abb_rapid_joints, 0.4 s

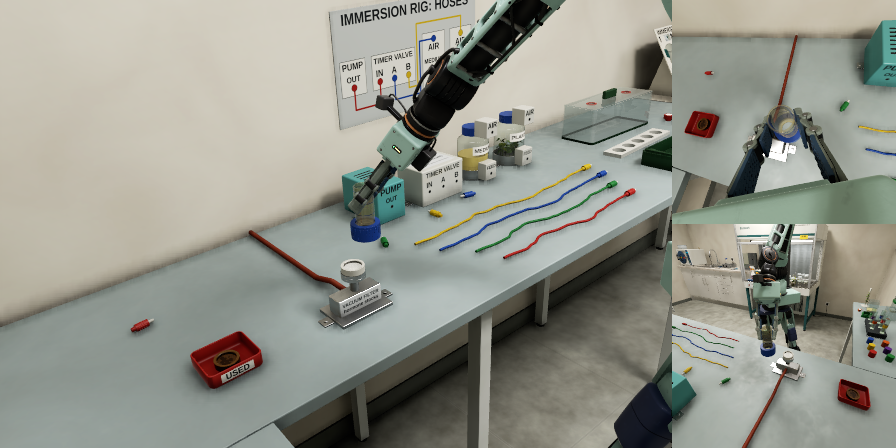R joints -5 27 -42 114 -105 -19 -68, 563 -296 200, 55 -28 -78, -46 -89 0, 37. Torso joints 396. Base. Camera 528 673 607, 9 -90 -43, -99 -5 -10
MoveAbsJ [-4.6,27.2,-41.7,113.6,-104.7,-18.6,-68.1], vmax, fine, tool0;
g_MoveTo 36.6;
Set_torso [396.1];
Set_base [0.0,0.0,0.0];

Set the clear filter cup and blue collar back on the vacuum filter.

MoveAbsJ [-8.2,25.2,-37.9,115.0,-104.7,-17.7,-71.5], vmax, fine, tool0;
g_MoveTo 32.9;
Set_base [0.2,-0.1,0.0];
